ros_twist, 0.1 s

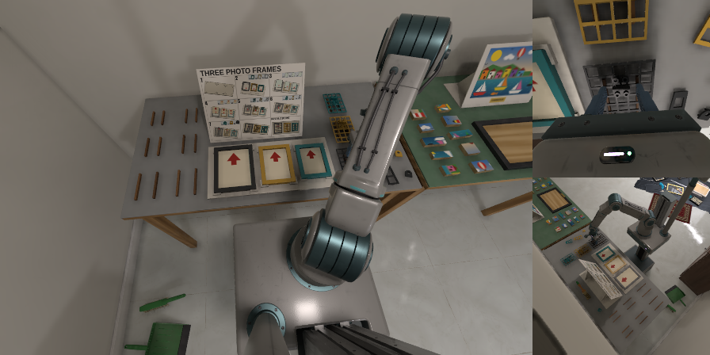R 469 -285 34, -1 -1 -100, 0 -100 1, 52. Base. Head -6 62. Camera -12 143 797, 47 -5 -88, -10 -99 0

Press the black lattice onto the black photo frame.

twist: {linear: {x: -0.006, y: -0.004, z: -0.045}, angular: {x: 0.00, y: 0.00, z: 0.00}}
gripper: {position: 0.052}
cmd_vel: {linear: {x: 0.000, y: 0.000}, angular: {z: 0.00}}
head: {pan: 0.00, tilt: 0.00}
